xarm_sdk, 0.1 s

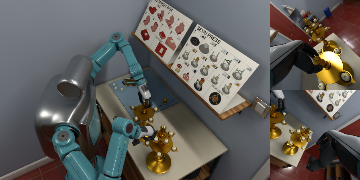R 428 -203 418, 0 0 -100, 90 44 0, 31, tips 16 15 107, 16 78 107, 6 43 74. L 422 137 299, 0 0 -100, -65 76 0, 33, tips 15 -23 124, 24 -70 126, 6 -71 125. Base. Camera 420 -787 1347, -4 70 -71, 100 5 -1
right.set_servo_cartesian([427.9, -202.7, 418.0, -180.0, 0.2, 116.1])
right.set_gripper_position(271)
right.move_thumb(15.6, 15.2, 107.2)
right.move_index(15.9, 78.3, 107.2)
right.move_middle(6.2, 43.3, 74.1)
left.set_servo_cartesian([422.2, 137.1, 298.6, 179.8, 0.1, -139.1])
left.set_gripper_position(291)
left.move_thumb(15.4, -22.6, 124.4)
left.move_index(23.8, -70.4, 125.6)
left.move_middle(5.9, -70.5, 125.4)
base.move(0.0, 0.0, 0.0)

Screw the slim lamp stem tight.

right.set_servo_cartesian([427.9, -203.0, 417.8, -180.0, 0.2, 116.1])
right.set_gripper_position(268)
right.move_thumb(15.7, 15.2, 107.2)
right.move_index(15.9, 78.3, 106.7)
right.move_middle(6.2, 43.2, 73.9)
left.set_servo_cartesian([421.2, 136.0, 298.6, 179.8, 0.1, -116.1])
left.set_gripper_position(292)
left.move_thumb(15.6, -22.4, 124.5)
left.move_index(23.8, -70.4, 125.5)
left.move_middle(5.9, -70.2, 125.3)
base.move(0.0, 0.1, 0.0)
